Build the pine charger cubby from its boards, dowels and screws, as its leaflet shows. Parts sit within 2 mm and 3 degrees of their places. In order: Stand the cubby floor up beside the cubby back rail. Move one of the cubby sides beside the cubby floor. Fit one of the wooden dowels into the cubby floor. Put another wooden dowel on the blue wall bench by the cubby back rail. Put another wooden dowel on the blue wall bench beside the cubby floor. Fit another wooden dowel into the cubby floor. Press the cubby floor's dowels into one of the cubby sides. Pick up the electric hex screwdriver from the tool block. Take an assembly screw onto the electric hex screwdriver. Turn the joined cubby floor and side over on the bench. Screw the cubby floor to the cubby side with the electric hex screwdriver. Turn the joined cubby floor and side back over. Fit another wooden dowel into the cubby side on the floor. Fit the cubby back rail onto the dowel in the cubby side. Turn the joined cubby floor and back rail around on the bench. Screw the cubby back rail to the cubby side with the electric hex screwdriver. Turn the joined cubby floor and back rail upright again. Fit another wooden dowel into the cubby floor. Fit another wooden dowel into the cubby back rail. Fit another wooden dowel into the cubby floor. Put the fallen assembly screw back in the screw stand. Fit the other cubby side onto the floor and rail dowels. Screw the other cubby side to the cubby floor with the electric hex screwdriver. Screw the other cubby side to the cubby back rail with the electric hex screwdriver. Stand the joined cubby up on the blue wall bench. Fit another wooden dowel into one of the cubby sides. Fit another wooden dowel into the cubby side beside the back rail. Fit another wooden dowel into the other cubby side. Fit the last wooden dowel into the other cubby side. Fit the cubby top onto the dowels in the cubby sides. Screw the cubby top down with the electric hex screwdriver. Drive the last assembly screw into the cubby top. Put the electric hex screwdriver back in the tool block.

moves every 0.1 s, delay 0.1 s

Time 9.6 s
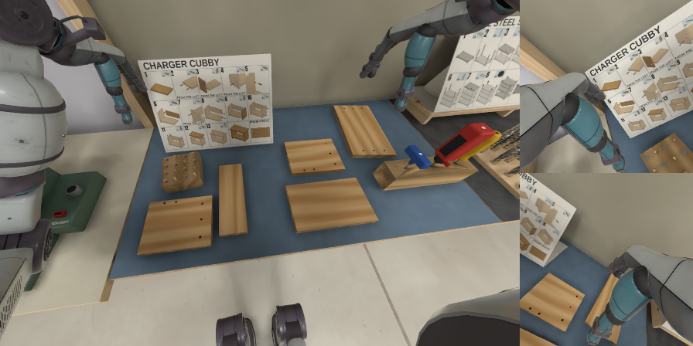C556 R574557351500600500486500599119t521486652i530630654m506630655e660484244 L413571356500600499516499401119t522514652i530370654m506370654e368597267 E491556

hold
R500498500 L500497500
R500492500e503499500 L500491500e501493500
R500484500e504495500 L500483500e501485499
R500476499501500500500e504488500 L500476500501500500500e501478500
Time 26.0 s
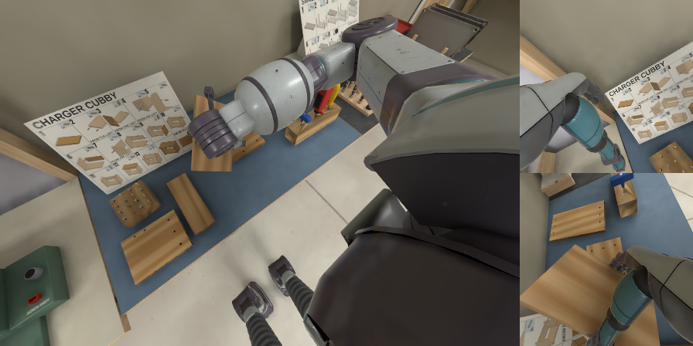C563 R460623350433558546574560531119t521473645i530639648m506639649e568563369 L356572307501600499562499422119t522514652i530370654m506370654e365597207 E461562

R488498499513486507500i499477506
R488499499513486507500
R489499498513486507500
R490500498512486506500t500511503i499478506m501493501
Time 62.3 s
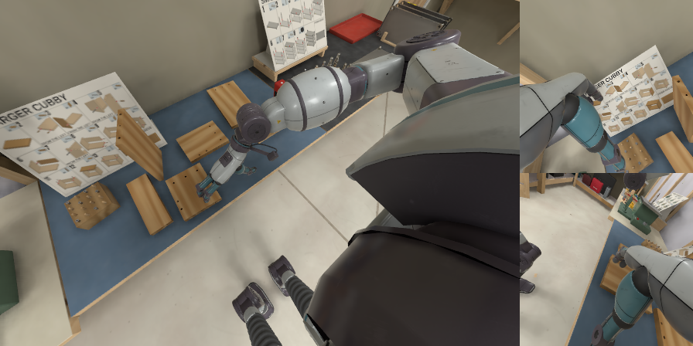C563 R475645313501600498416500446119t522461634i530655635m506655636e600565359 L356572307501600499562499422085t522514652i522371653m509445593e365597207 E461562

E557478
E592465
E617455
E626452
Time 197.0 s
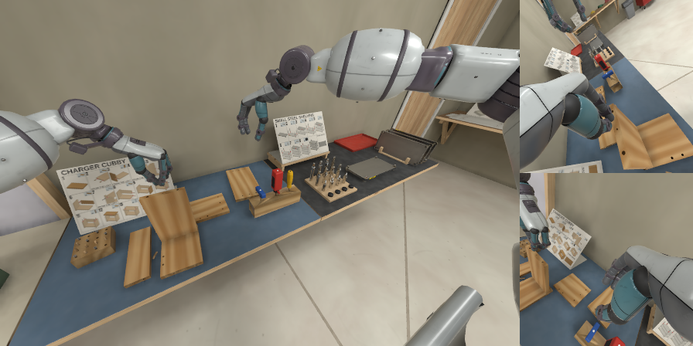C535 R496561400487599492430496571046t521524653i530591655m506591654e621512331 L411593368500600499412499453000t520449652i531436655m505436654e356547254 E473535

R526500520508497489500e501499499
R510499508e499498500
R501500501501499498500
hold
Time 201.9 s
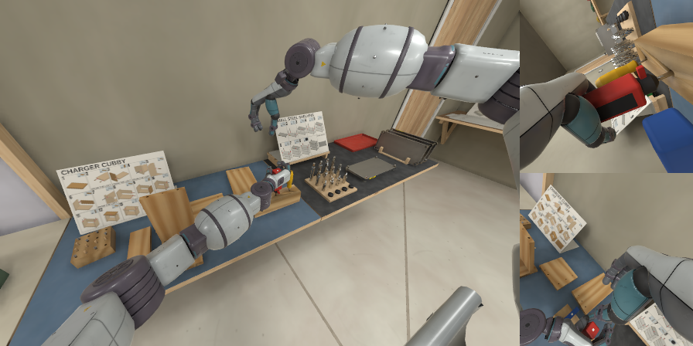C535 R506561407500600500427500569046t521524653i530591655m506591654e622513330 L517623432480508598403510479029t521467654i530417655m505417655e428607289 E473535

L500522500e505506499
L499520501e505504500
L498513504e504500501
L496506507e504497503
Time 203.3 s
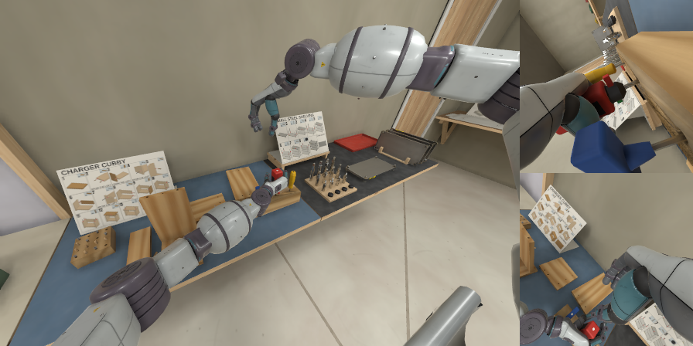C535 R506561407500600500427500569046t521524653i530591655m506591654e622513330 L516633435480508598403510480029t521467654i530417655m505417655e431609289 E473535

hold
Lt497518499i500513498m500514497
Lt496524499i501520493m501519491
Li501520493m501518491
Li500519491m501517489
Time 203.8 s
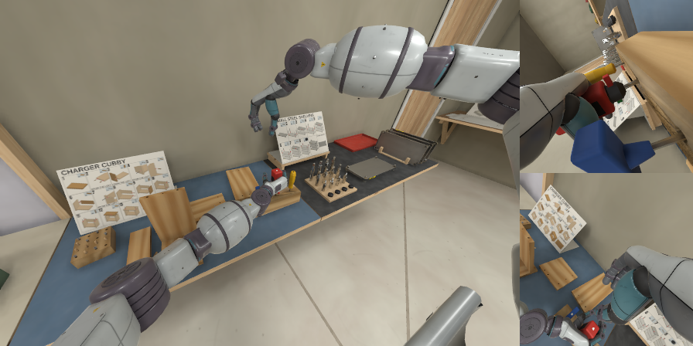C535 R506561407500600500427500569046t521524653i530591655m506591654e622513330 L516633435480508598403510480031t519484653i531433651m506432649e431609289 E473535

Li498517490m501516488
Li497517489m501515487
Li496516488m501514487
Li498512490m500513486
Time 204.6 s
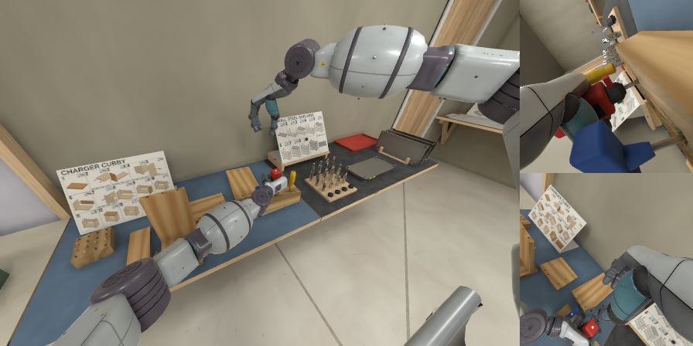C535 R506561407500600500427500569046t521524653i530591655m506591654e622513330 L516633435480508598403510480007t517491653i527462631m507465616e431609289 E473535

Lm500500492
Lm500499493
Lm500499493
Lm500499493
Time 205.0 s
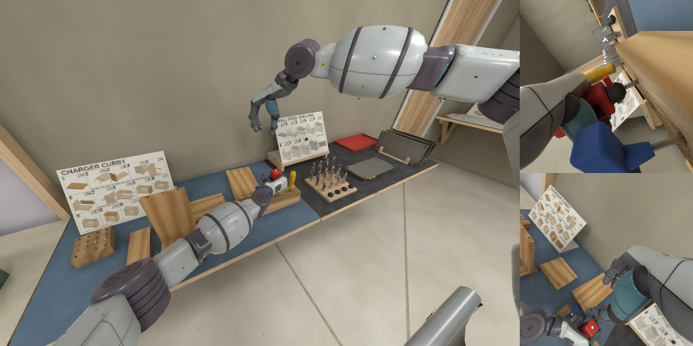C535 R506561407500600500427500569046t521524653i530591655m506591654e622513330 L516633435480508598403510479006t518491653i527462631m507466606e431609289 E473535

Lm500498494
Lm500498494
Lm500498494
Lt503483501m501498494
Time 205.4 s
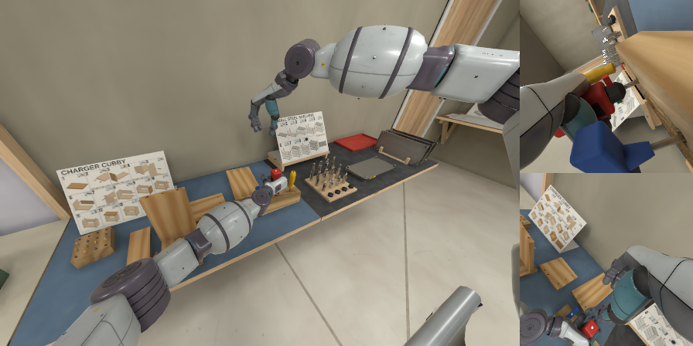C535 R506561407500600500427500569046t521524653i530591655m506591654e622513330 L516633435480508598403510479007t518491653i527463631m507464600e431609288 E473535

Lt504468500m501498494
Lt504467499m501498494
Lt505464493m501498494
Lt504461486
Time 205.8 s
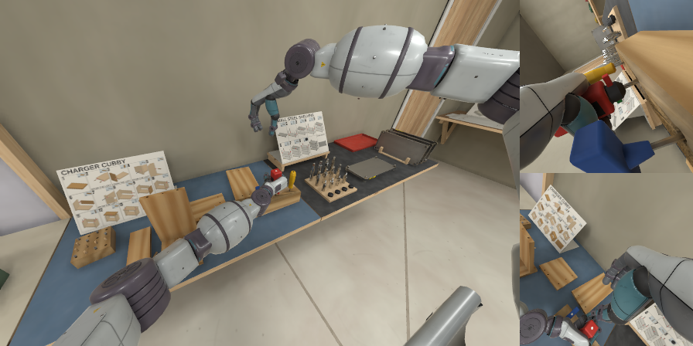C535 R506561407500600500427500569046t521524653i530591655m506591654e622513330 L516633435480508598403510479000t520469654i528461633m508463598e431609289 E473535

Li499504496
Lt503465487i499507495
Lt506467488i498509494
Lt508468488
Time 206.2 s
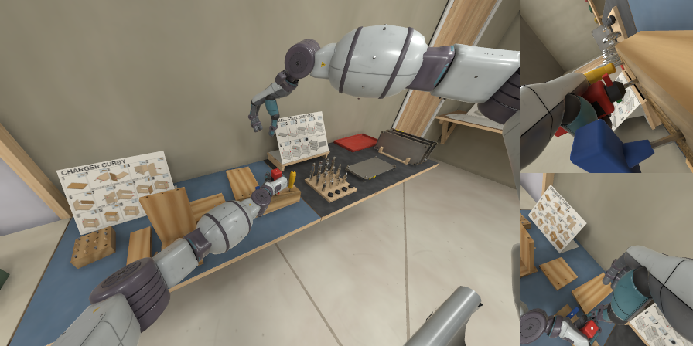C535 R506561407500600500427500569046t521524653i530591655m506591654e622513330 L515633435480508598403509479000t516463652i528457634m508462598e431609289 E473535

Li498509493
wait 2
L500491500
L500482500
L501474500
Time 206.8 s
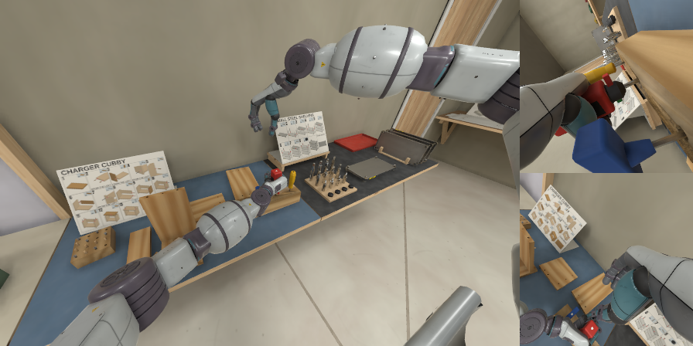C535 R506561407500600500427500569046t521524653i530591655m506591654e622513330 L515632434480508598403509479000t515462652i528458634m508461598e431609288 E473535

L500475499
L500476499
L500476500
L500472500e488471511
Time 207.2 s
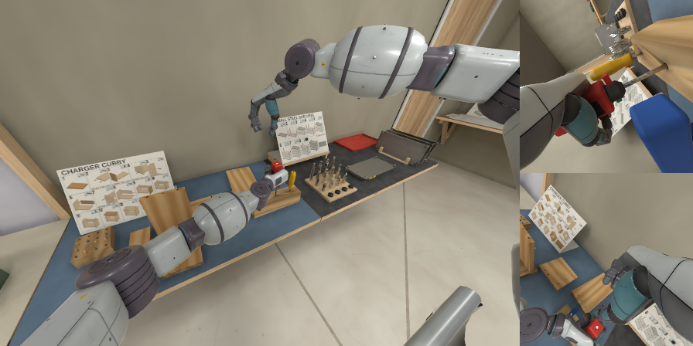C535 R506561407500600500427500569046t521524653i530591655m506591654e622513330 L516622434480507598403509480000t515462652i528458634m508461598e426601292 E473535

L500469501e488468512
L500478500
hold
hold
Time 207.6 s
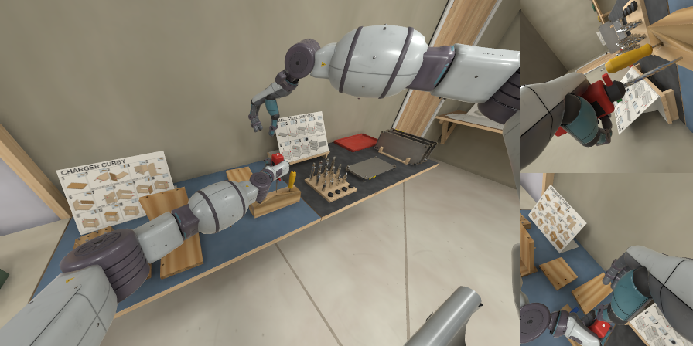C535 R506561407500600500427500569046t521524653i530591655m506591654e622513330 L516612435480508598403510480000t515462651i528458634m508461598e422591295 E473535

hold
E508500
E531502
E564504
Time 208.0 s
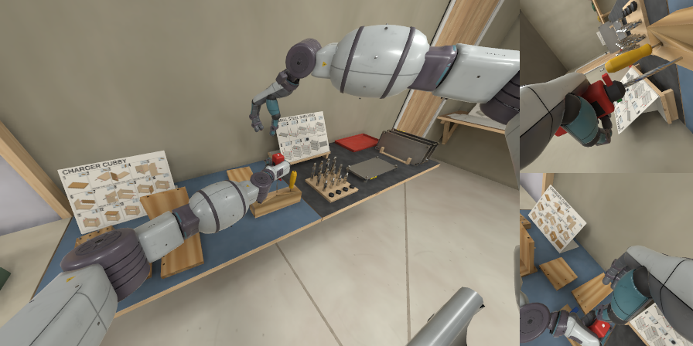C535 R508561407500600500428500569046t521524653i530591655m506591654e623513328 L518612434482508598402510481000t515462651i528458634m508461598e423591296 E474535

E599507
E624509
E634509
E626509
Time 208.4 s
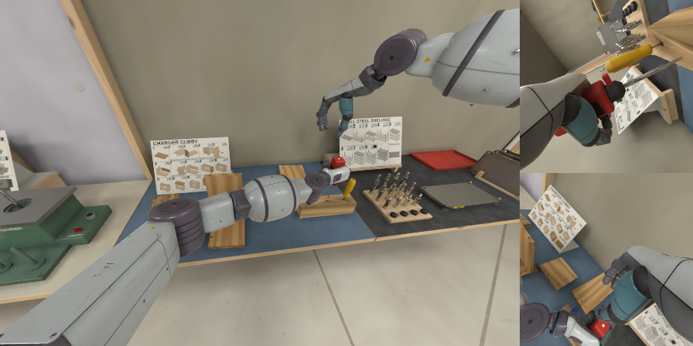C537 R576561390500600500460500592046t521524653i530591655m506591654e653513273 L596611411520508598402510520000t515462651i528458634m508461598e455591320 E496536

E602507
E566505
L500499500499500501500
hold
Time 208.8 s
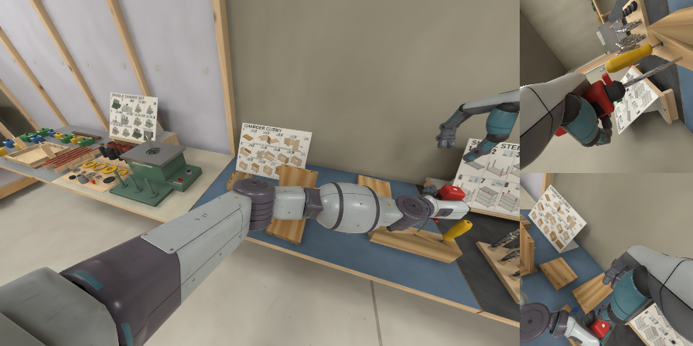C539 R635560345500600500500500600046t521524653i530591655m506591654e658512208 L662611357558508581419510557000t515462651i528458634m508461598e496590330 E520538

hold
hold
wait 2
L488487494
L474476488
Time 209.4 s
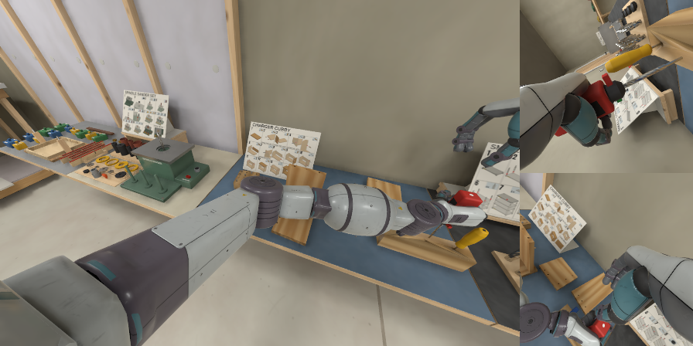C539 R638560341500600500503500600046t521524653i530591655m506591654e658512204 L665611352560508580420509559000t515462651i528458634m508461598e499589330 E522538

L459474482
L450483478e458485524
L446487476e456489521
L447488476e457489518
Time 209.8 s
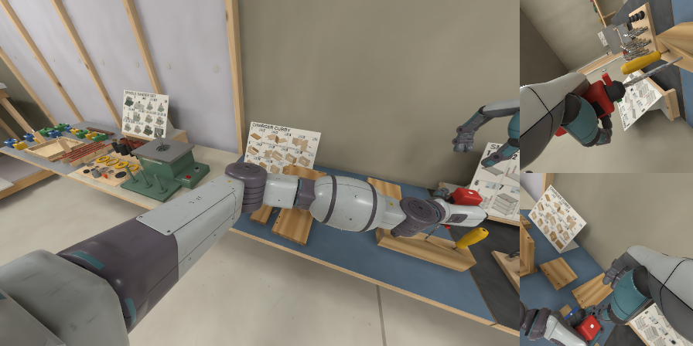C539 R638560341500600500503500600046t521524653i530591655m506591654e658512204 L651602346560508579420509559000t515462651i528457634m508461598e486583339 E522538

L447488476e458489515
L446489477e458491513
L444489481e456491512
L443489486e453492510
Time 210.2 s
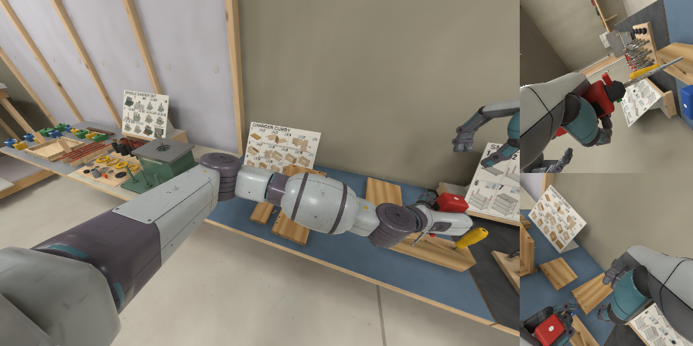C539 R638560341500600500503500600046t521524653i530591655m506591654e657512204 L629597336560508579420509560000t515462651i528457634m508461598e468579346 E522538

L442490495e448492508
L441494502500500501500e444492505
L441497511e440492503
L443498518e438492499
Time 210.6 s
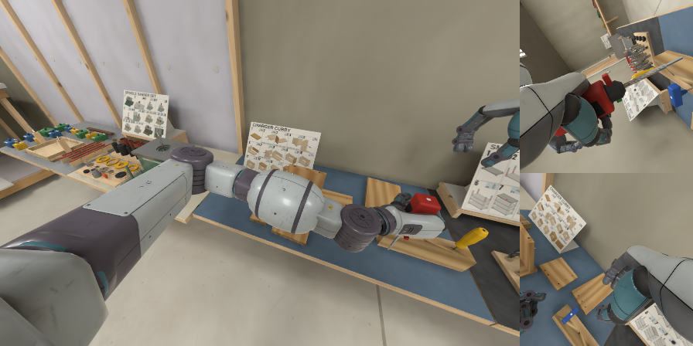C539 R638560341500600500503500600046t521524653i530591655m506591654e658512204 L606594333560508579420509560000t515462651i528457634m508461598e447576349 E522538

L444499523500499501500e437492495
L445499525e436492491
L445501525e436493488
L445501525500500500500e436493484
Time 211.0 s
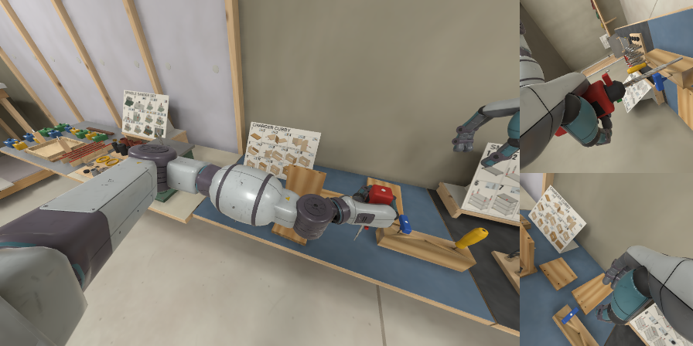C539 R638560341500600500503500600046t521524653i530591655m506591654e658512204 L583593341560508580420508559000t515462651i528457634m508461598e421574348 E522538

L445500526e437492480
L446499526e438491477
L445500526500500501500e440494473
L445500525e442496469
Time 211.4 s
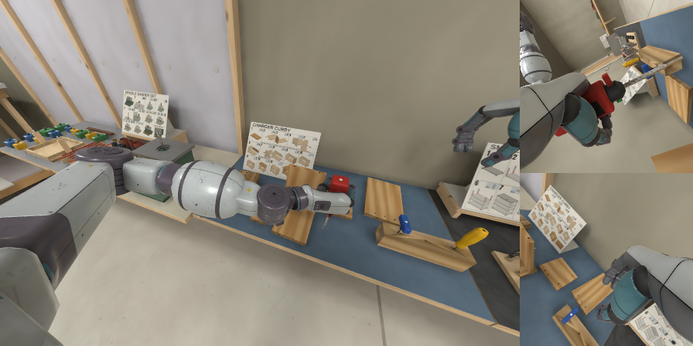C539 R638560341500600500503500600046t521524653i530591655m506591654e658512204 L560593351560508580420508560000t515462651i528457634m508461598e396571340 E522538

L446500526e445498466
L447500525e450500464
L453501523500500501500e457503466
L459500520e466503470
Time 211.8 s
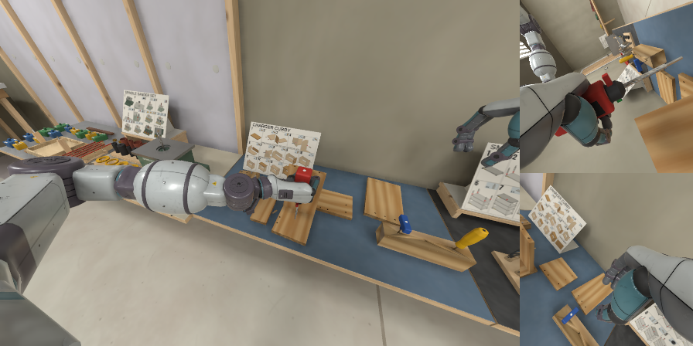C539 R638560341500600500503500600046t521524653i530591655m506591654e658512204 L538593362560508579420507560000t515462651i528457634m508461598e373571327 E522538

L465500517e473506473
L471500514e480509476
L477500511e486513479
L480500510500499500500e488517480
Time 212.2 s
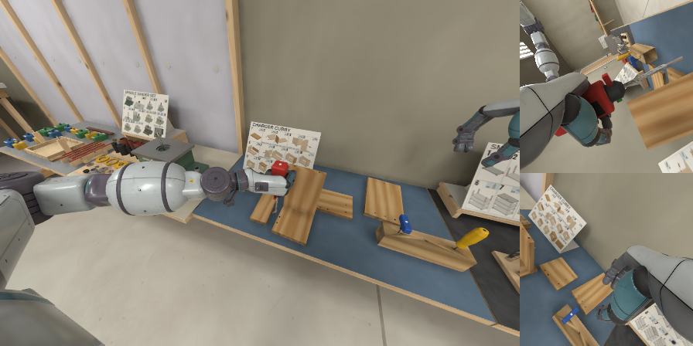C539 R638560341500600500503500600046t521524653i530591655m506591654e658512203 L523593369561508579420507560000t515462651i528457634m508461598e361574315 E522538

L481501510e490520480
L481500510e491520479
L479500513e492521479
L475504517e492520479
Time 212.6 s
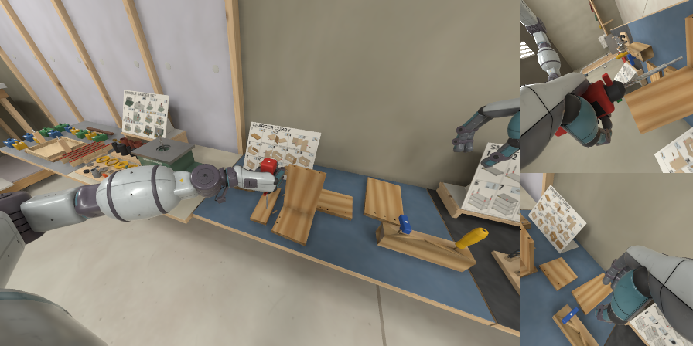C539 R638560341500600500503500600046t521524653i530591655m506591654e658512204 L516593373560507579420507560000t515462651i528457634m508461598e356582306 E522538

L472501522e492514481
L470501526e494512483
L468506534e499516487
L468509544500499501500e505518493
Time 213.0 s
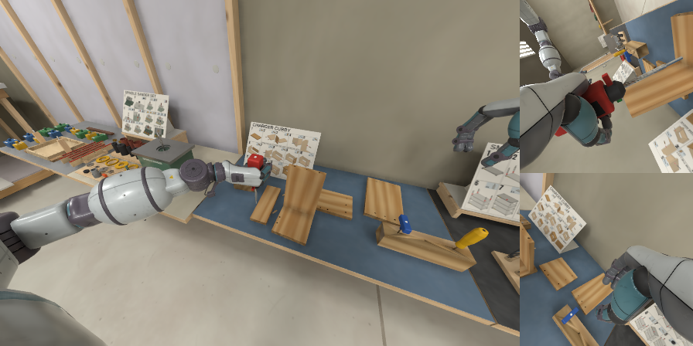C539 R638560341500600500503500600046t521524653i530591655m506591654e658512204 L505594381560508579420506560000t515462651i528457634m508461598e354590298 E522538

L472511551e511518501
L477512554e516516509
L480514555e520515515
L481512555e522513518
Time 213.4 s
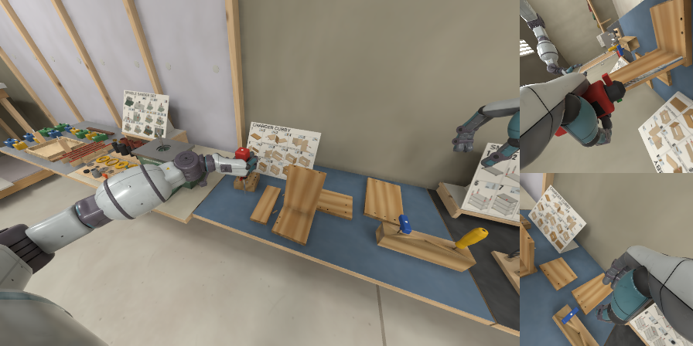C539 R638560341500600500503500600046t521524653i530591655m506591654e658512204 L493599400560507579420506560000t515462651i528457634m508461598e358599297 E522538

L481512555500500501500e524510520
L481513554e525507522
L481513555500499501500e527505524
L484516550e527504523
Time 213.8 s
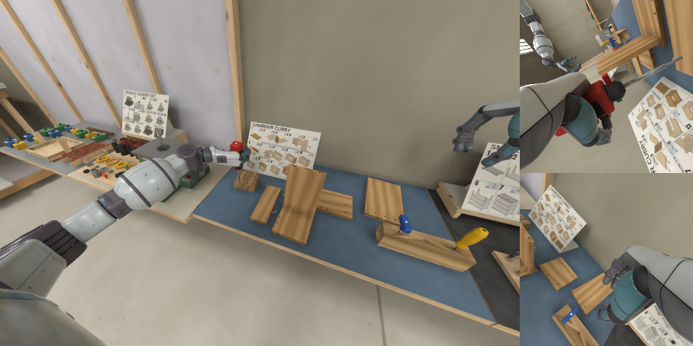C539 R638560341500600500503500600046t521524653i530591655m506591654e658512204 L485604423561506579421505561000t515462651i528457634m508461598e369605304 E522538

L489519536e522505516
L494521519e514506508
L497514506e505503502
Le500499500
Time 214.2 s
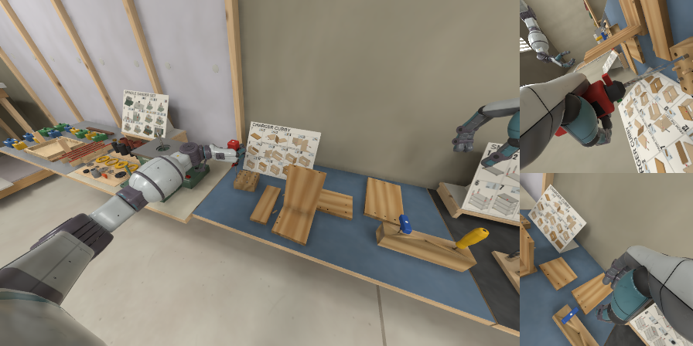C539 R638560341500600500503500600046t521524653i530591655m506591654e657512203 L480612438561506579421505561000t515462651i528457634m508461598e379608311 E522538

hold
L500500499
hold
hold
